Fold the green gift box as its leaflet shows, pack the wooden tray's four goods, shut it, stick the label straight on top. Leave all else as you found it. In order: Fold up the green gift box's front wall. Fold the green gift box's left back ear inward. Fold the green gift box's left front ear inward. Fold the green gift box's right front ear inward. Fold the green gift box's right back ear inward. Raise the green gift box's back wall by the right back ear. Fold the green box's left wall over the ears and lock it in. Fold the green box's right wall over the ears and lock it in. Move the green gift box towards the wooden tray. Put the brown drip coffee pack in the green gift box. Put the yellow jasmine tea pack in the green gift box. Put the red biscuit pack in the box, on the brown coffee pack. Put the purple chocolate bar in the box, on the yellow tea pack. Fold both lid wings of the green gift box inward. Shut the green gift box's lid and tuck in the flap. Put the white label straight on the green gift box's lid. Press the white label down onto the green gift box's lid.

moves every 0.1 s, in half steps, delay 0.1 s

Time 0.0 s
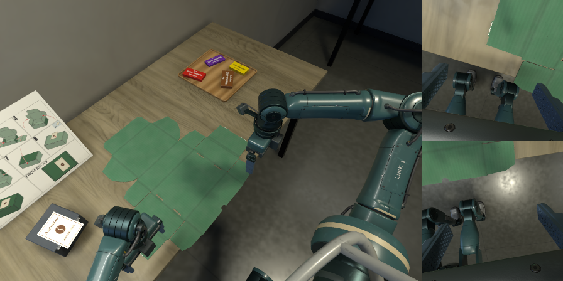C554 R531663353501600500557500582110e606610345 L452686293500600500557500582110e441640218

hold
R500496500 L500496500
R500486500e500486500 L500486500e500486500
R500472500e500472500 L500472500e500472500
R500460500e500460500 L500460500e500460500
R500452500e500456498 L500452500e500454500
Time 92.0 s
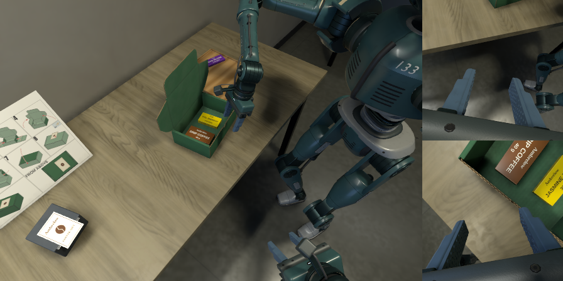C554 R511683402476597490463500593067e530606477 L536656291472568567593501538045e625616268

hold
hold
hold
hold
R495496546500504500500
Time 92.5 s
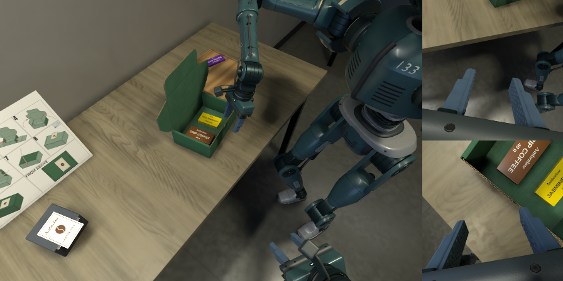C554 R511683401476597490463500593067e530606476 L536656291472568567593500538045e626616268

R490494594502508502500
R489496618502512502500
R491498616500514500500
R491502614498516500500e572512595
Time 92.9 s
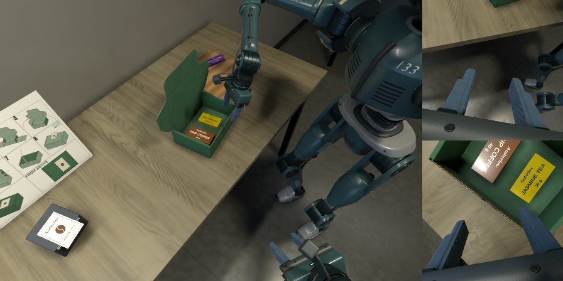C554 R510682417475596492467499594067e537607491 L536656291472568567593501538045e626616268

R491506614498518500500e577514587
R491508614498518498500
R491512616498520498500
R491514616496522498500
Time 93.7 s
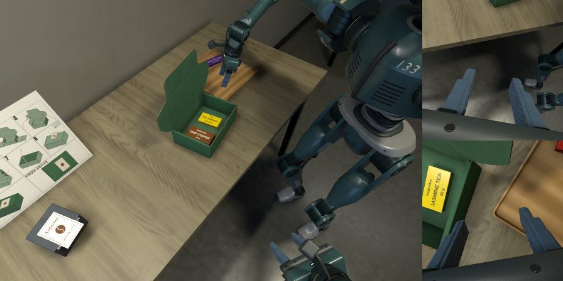C554 R506686465476597494495505600067e570616520 L536656291472568567592500538045e626615268

R451522601502528498500
R434526590504530498500
R421528575504530500500
R416530561506528500500
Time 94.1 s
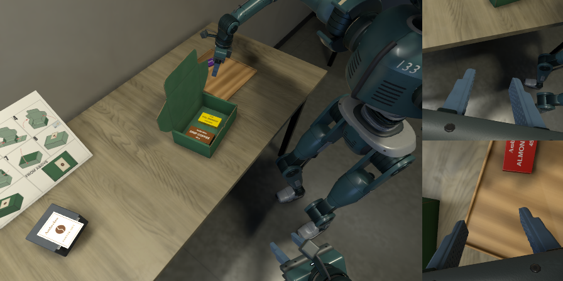C554 R497691486476597499516505599067e572616521 L536656291472568567592501538045e626615268

R415530549506526502500
R420528535506524502500
R432524526506520502500
R459514511504512502500
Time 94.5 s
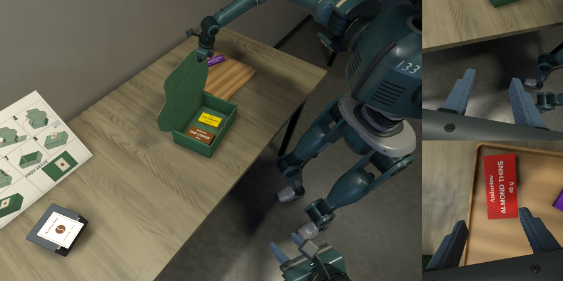C554 R480697498476597508535501594067e558615513 L536656291472568567592501538045e626615268

R486504503
hold
hold
hold
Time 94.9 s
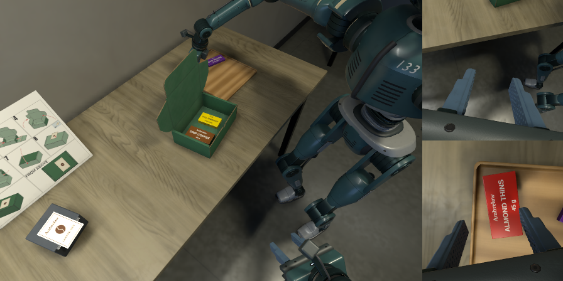C554 R474699500476597511540500592067e553616510 L536656291472568567592501538045e626615268

hold
hold
R500502500
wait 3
R497522514500506500508
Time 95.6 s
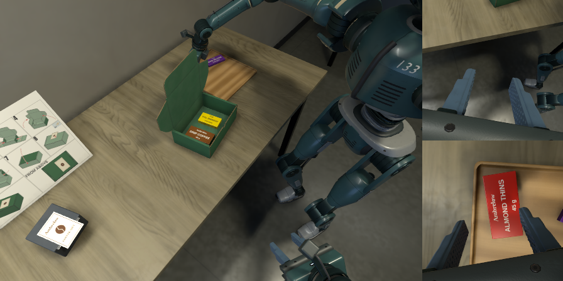C554 R474699499476596511539500592067e553616510 L536656291472568567592500538045e626615268

R492546528500510500500e481506485
R492554528500510498500
R493546518498508500500
R497540510
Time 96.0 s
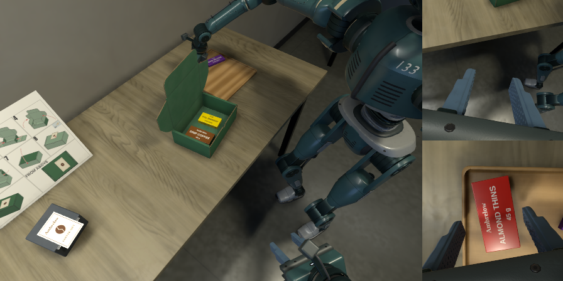C554 R473706504477597512544500590075e550617507 L536656291472568567593500538045e626616268

R500534504500502500500
R500520500
hold
hold
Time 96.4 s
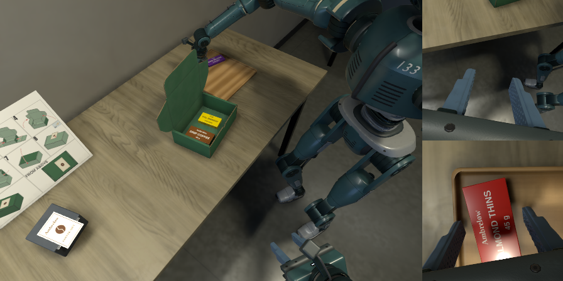C554 R473711505476596511547501588074e548620505 L537656291472568567593501538045e626616268

hold
R500510500502500498497
R500508500
R500502500504500498497
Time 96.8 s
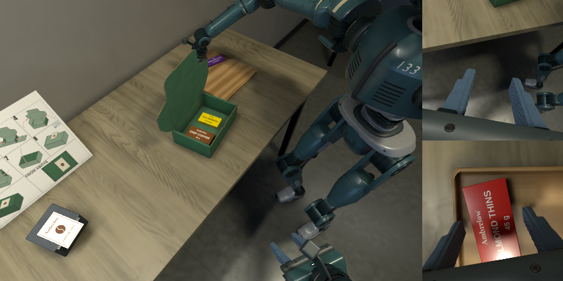C554 R473712505476596511546502589071e549620505 L537656291472568567592501538045e626616268

hold
R500500500502500498497
R500506500
R500506500500500500497
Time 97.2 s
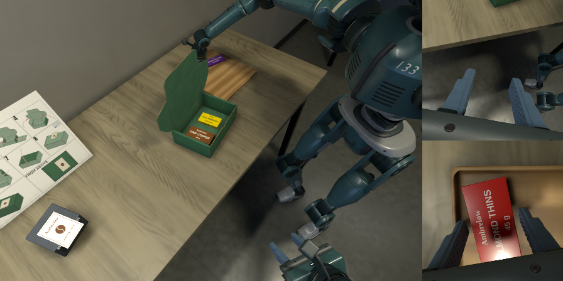C554 R473712505477597512546500589065e548620505 L536656291472568567592500538045e626616268

hold
R500500500
hold
R500500500500500500497
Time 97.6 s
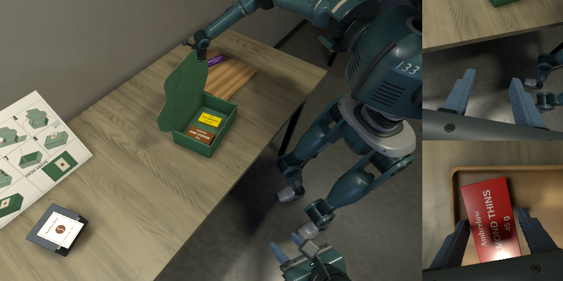C554 R473713505477597512546500589062e548620505 L536656291472568567592501538045e626616268

R500500500500500500496
R500500500500500500497
hold
R500500500500500500497
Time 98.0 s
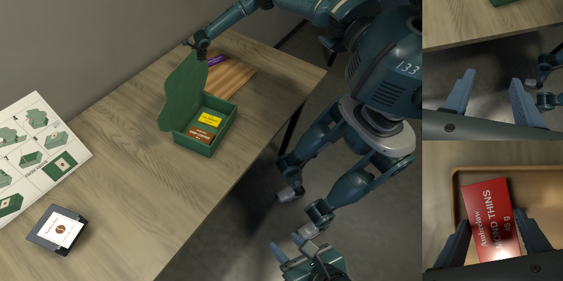C554 R473713505477597512546500589056e548620505 L536656291472568567593501538045e626616268

hold
R500500500500500500497
hold
R500500500500500500497
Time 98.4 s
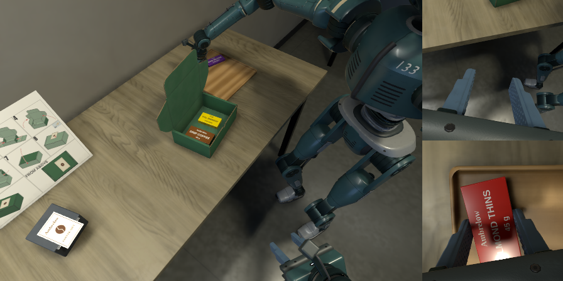C554 R473713505477597512546500589051e548620505 L536656291472568567593500538045e626616268

hold
R500496500
R500472500
R506446498
R527440492500502500500
R553454481500504498500
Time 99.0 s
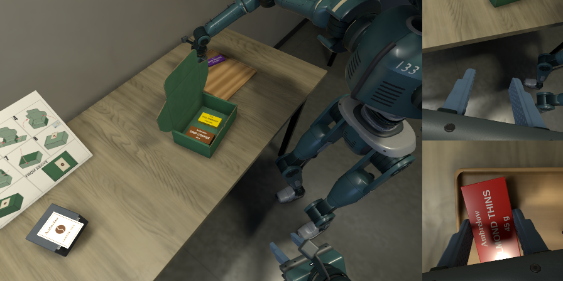C554 R473708505477597512546500589050e550618507 L536656291472568567593500538045e626616268

R578468471502506496500
R594474464
R601476458500504496500
R599472454
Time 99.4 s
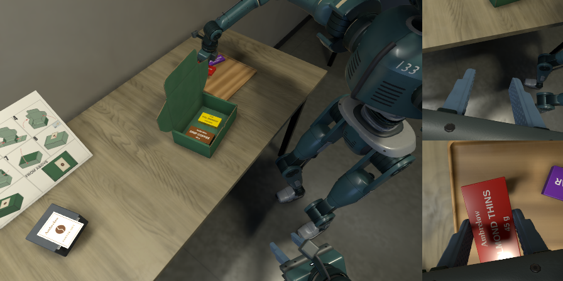C554 R488700499479597514549498587050e562616516 L536656291472568567593500538045e626616268

R594468448
R586464439500500498500
R573460426500498498500
R553460415500496498500
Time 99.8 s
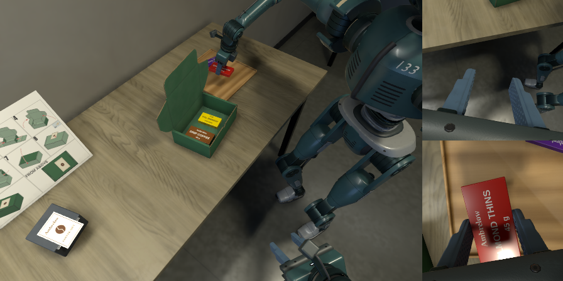C554 R508693488481597514550497587050e575617522 L536656291472568567593500538045e626616268

R530464404498494500500
R509470394496494500500
R489478391496496500500e413480456
R473486392496498500500
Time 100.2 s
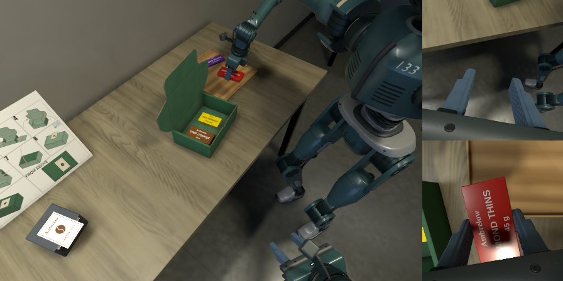C554 R515686468480597513547498588050e569616520 L536656291472568567593500538045e626616268

R461494393e400472430 Le500498498
R454500397e403474418
R448502399498500502500e413480412
R446510402498502502500e424488409
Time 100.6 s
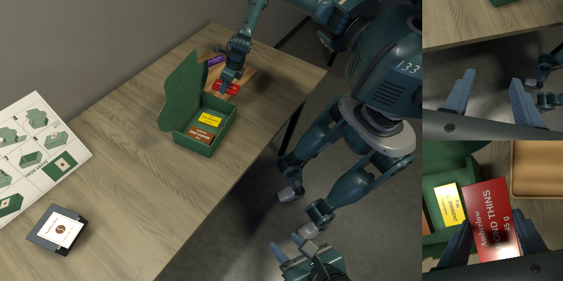C554 R507684446479597511546499589050e548611505 L536656291472568567592501538045e626615268

R442514406
R436516410500502502500
R435518416500504502500
R437518424500504502500
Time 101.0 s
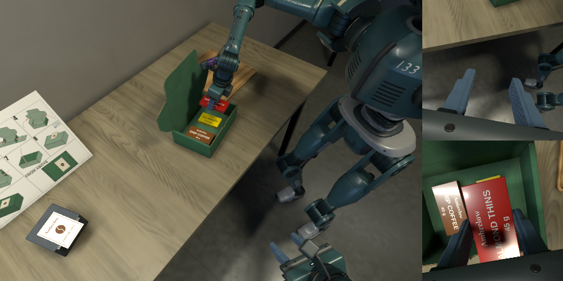C554 R494686427479597512547500588050e533610485 L536656291472568567592501538045e626615268

R440518432500504502500
R448516443502502502500e477512420
R466510464
R487502489500500502500
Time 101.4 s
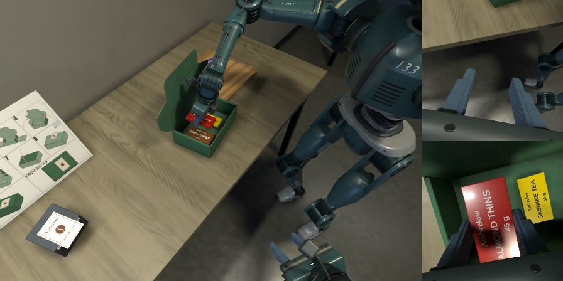C554 R482690412478597513550500587050e527613467 L536656291472568567592500538045e626615268

R498500502
hold
R500506500
R504532500
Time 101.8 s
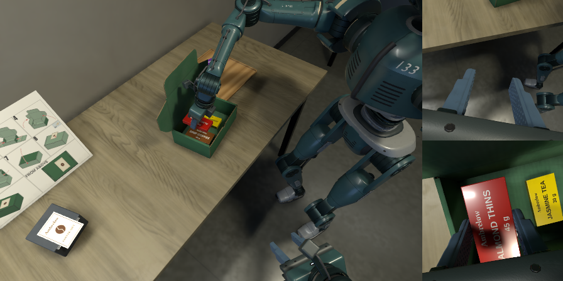C554 R480690410478597513550500586050e526613464 L536656291472568567593501538045e626615268

R508560503500498500500
R510570503
R508564501
R504550498e499520486
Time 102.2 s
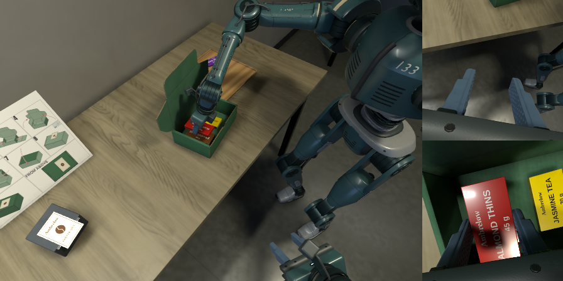C554 R481700411478597513550500587050e526618463 L536656291472568567592500538045e626615268

R502538500500500500513
R500520500
hold
hold
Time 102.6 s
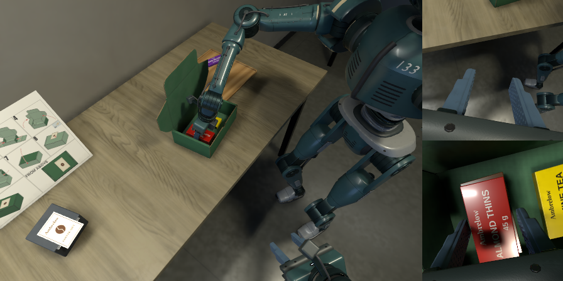C554 R482709411477597513550500587063e526622461 L536656291472568567592500538045e626615268

hold
hold
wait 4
R498456502
R500414504
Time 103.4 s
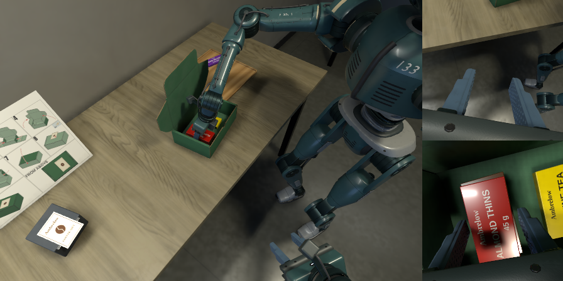C554 R482708411477597513549500587063e526622461 L536656291472568567592500538045e626615268

R507398512498504500500
R520418527498510498500e511452545
R535444552498518498500
R552466571496526496500
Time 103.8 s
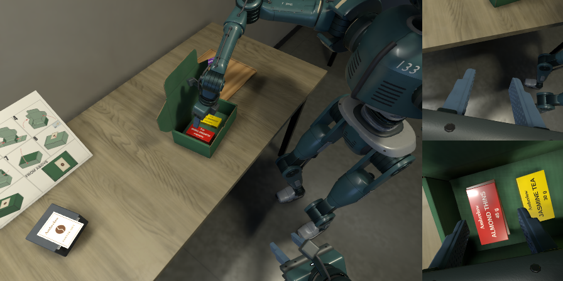C554 R484689414478597513553501585063e527613469 L536656291472568567593500538045e626615268

R561480586494532496500
R558484590494534498500
R558490592494536500500
R556494592492538499500
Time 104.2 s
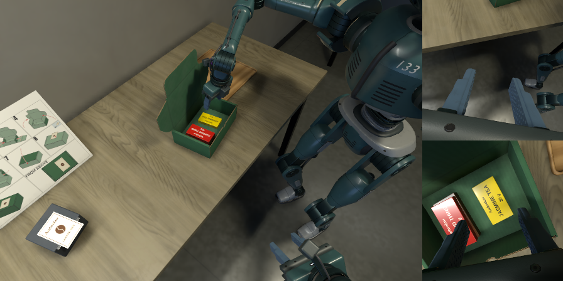C554 R497685432483598513571503570063e534610487 L536656291472568567593500538045e626615268

R552496594492538499500
R548498595492540499506
R546502597492542499500
R542506601492544499500
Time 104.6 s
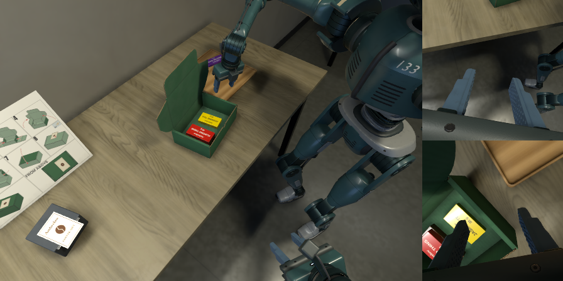C554 R508684452486598511588507547068e549612506 L536656291472568567593500538045e626615268

R536508600492546499500
R532510602492548497500
R523512604492550495500
R515516605494552494500e574516527
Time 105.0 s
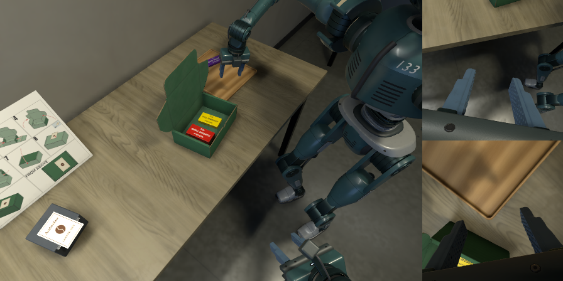C554 R516686473491599509599508515069e568615519 L536656291472568567593500538045e626615268

R505518607496556494500e555518518
R495520606497558492500
R481524605499560490500
R472526600503560488500
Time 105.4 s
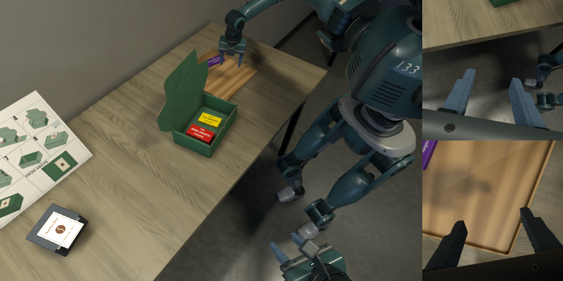C554 R517690495500600507596502474069e581618524 L536656291472568567593501538045e626615268

R460526596507560488500
R452526591509560489500
R445526583511556489500
R441524576515554489500
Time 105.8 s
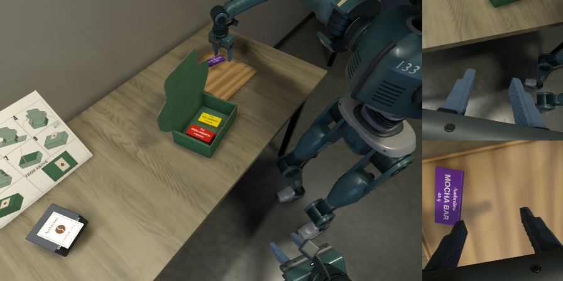C554 R508696515512599509576496435069e573617521 L536656291472568567592501538045e626615268

R446522567515546489500
R454520555514538493500
R472512530508522497500
R487504511
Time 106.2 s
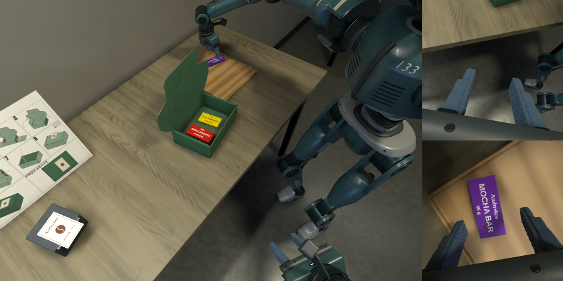C554 R498700528522597513551499414069e555617511 L536656291472568567592500538045e626615268

hold
hold
hold
hold
Re500494500
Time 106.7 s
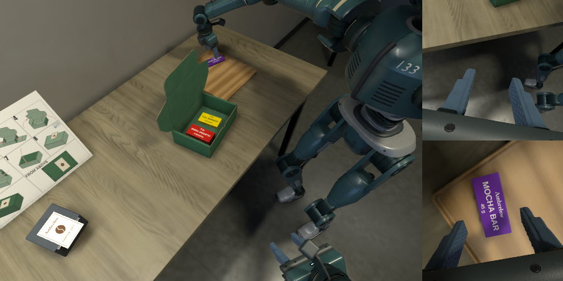C554 R497700528523597513550499414069e552618509 L536656291472568567592500538045e626615268

R500502498
hold
hold
hold
R512522505
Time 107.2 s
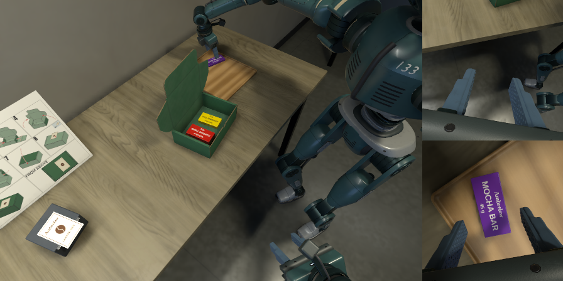C554 R497700528523597513551499414069e552617509 L536656291472568567593500538045e626615268

R521542509
R521550509
R514544505
R508538503
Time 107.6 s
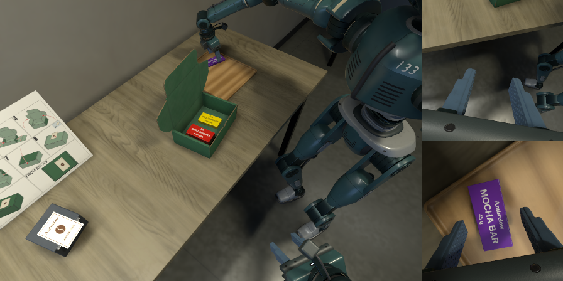C554 R500707530523597513550500414069e553619509 L536656291472568567593501538045e626615268

R504532500
R500518500
hold
R500500500
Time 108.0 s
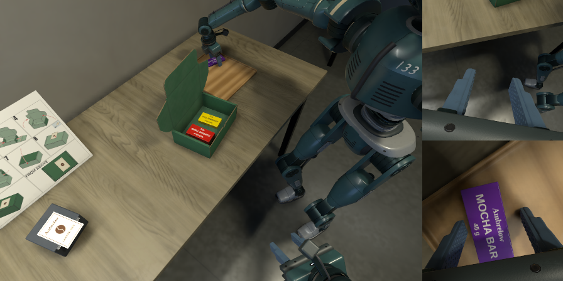C554 R501713530522597513551500414069e551622507 L536656291472568567592500538045e626615268

hold
R500500500500500500497
hold
R500500500500500500497
hold
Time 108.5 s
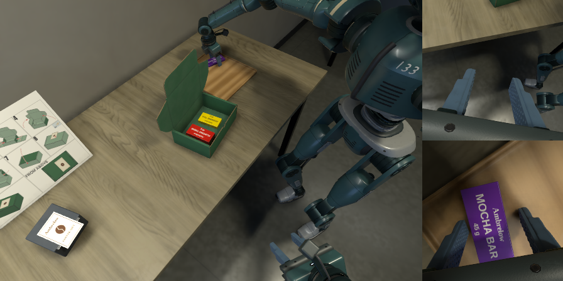C554 R501713530522597513551500414066e551622508 L536656291472568567592500538045e626615268

R500500500500500500497
hold
R500500500500500500497
hold
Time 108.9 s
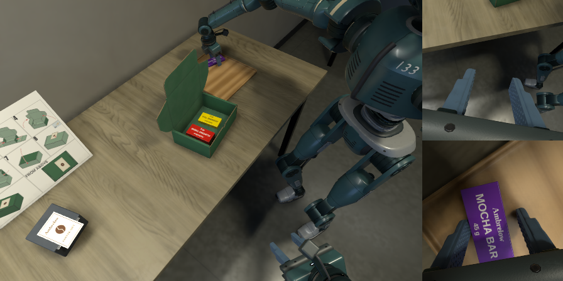C554 R501713530522597513551500414060e551622508 L536656291472568567592500538045e626615268

R500500500500500500497
hold
R500500500500500500497
hold
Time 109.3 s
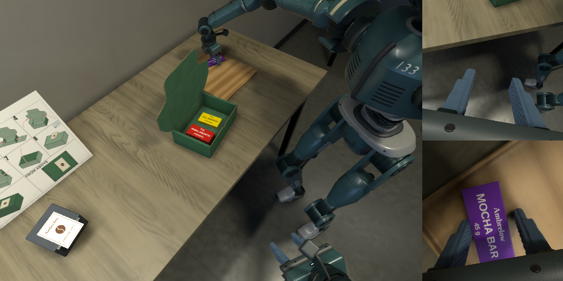C554 R501713530522597513551500414054e551622508 L536656291472568567592500538045e626615268

R500500500500500500497
hold
R500500500500500500497
hold
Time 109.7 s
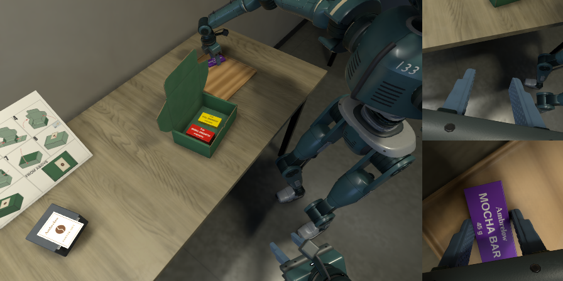C554 R501713530522597513551500414048e551622508 L536656291472568567592500538045e626615268

R500500500500500500497
hold
R500496500
R500472500
R502446498500498500500
R513438483496486502500
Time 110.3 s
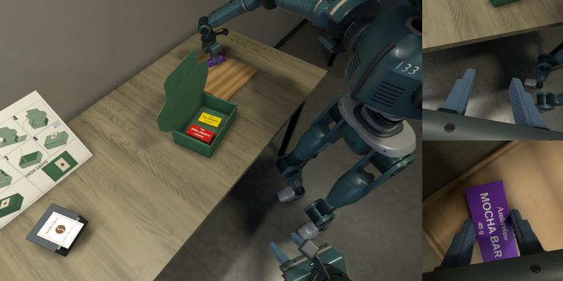C554 R501711530523597513551500414044e552621508 L536656291472568567592500538045e626615268

R528444462492472501500
R544454441488456503500
R553462425488444505500
R553466415490438505500
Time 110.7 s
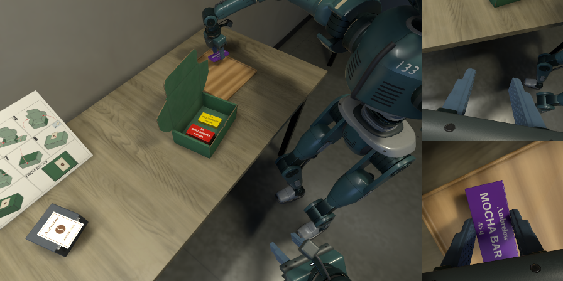C554 R507700522519598512566496425044e565617517 L536656291472568567593500538045e626615268

R548468411494436508500
R538468404497436508500
R532468400501436508500
R523470395506436506500
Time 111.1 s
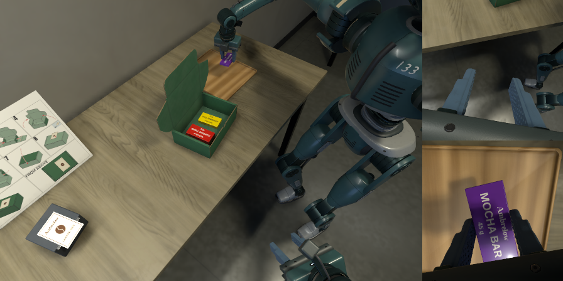C554 R517693504507599513592498462044e578617523 L536656291472568567593500538045e626615268

R515472395508440505500
R505474392510444503500
R497478392510446503500
R489482391508448501500
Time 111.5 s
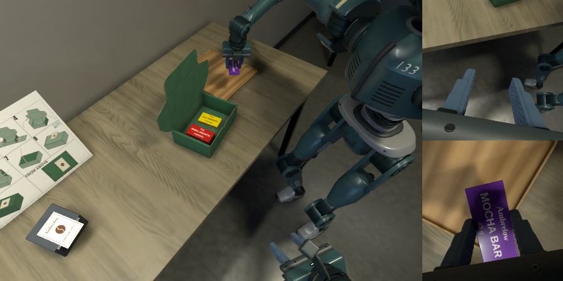C554 R520687483496598520600503505044e574617522 L536656291472568567593500538045e626615268

R481486393506450498500e411488452
R471492394506450498500e408484440
R462498397506452498500e412484432 Le500496498
R454506403504452498500e420488429
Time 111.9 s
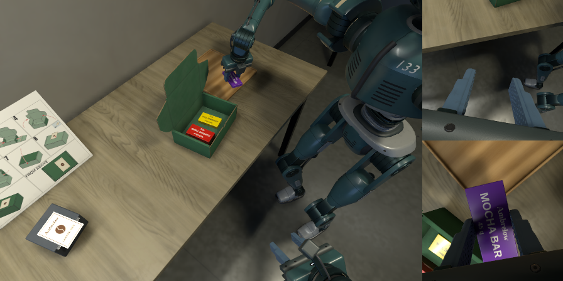C554 R515683460487597523591502542044e556614512 L536656291472568567592501538045e626615268

R446510408502450498500
R439516416500452498500
R439522424500454498500
R440526436498458500500
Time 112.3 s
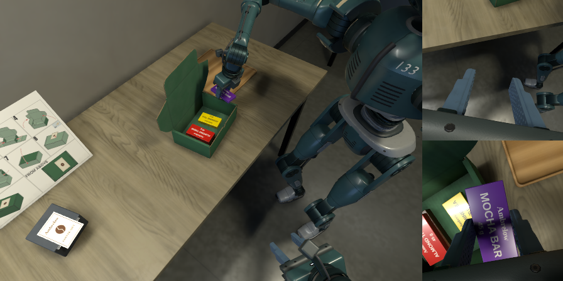C554 R504686441481596519571499571044e541613497 L536656291472568567592501538045e626615268

R445524448498462500500
R464516472498478500500
hold
hold
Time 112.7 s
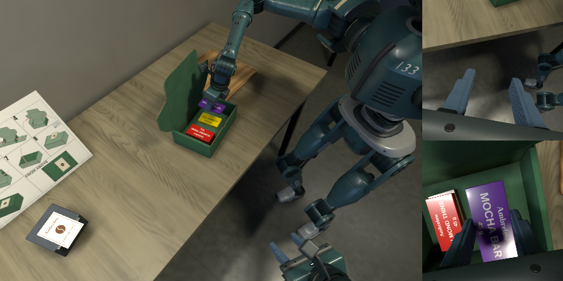C554 R493690430478597514550499586044e534615487 L536656291472568567592500538045e626615268

R502498500500500502500
hold
R500500500
hold
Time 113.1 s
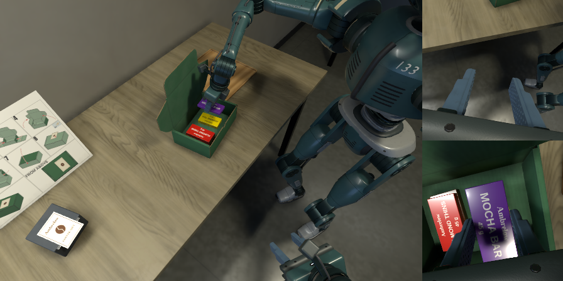C554 R493690430477596513550500587044e534615487 L536656291472568567592500538045e626615268

hold
R500500502
hold
R500500502
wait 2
R500532500
R500564500e495520490
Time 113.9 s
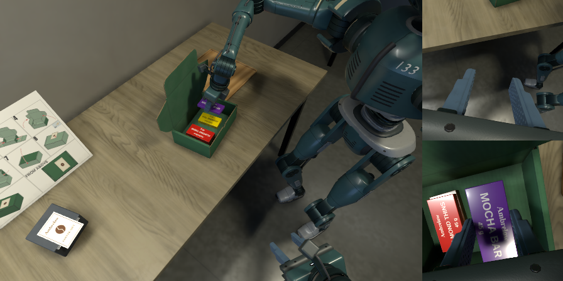C554 R493690430477596513550500587044e535615487 L536656291472568567593500538045e626615268

R502576500500498498500e493522486
R500564500
R502552500
R502538498498500500513
